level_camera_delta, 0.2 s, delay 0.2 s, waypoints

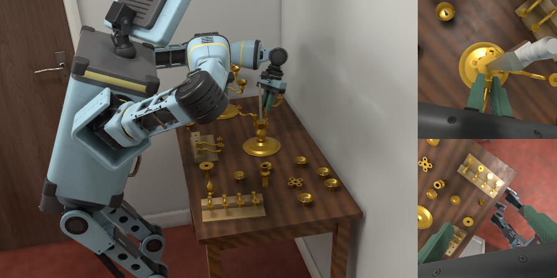R -40 672 1334, 0 100 0, -59 0 -81, 110. L 156 888 1754, -29 92 -27, -68 0 74, 11. Base. Camera 1055, -4 50 87, 100 8 0

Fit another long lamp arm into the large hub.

R501500500500500501500 L500503501500500500489 B500500500
